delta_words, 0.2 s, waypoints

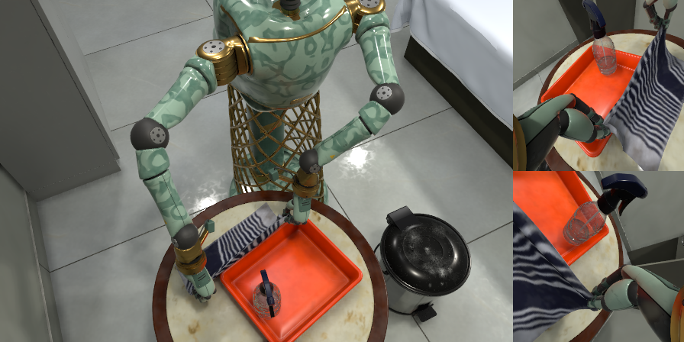R -173 997 331, -35 93 12, 56 30 -77, 0, tips 13 36 105, 18 44 106, 3 40 106. L 41 998 522, -39 87 29, -28 -41 87, 0, tips 15 -35 105, 17 -45 106, 4 -37 105. Camera 1607, -3 83 55, 100 4 0

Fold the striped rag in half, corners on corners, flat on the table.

R up 1 near 2 tipnear 1 open 1t502513495i499492497m501495497 L right 1 up 1 near 1 tipaway 0t498488495i500512495m499502499
